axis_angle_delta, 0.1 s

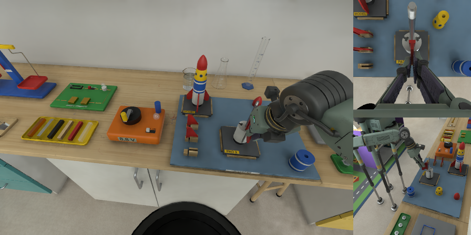R 562 -171 144, 42 1 -91, 3 -100 0, 4. Base. Camera 234 11 538, 67 10 -74, 14 -99 0

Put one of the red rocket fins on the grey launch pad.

position: 0.0 0.0 -0.6; gripper: 0.0
base: 0.0 0.0 0.0
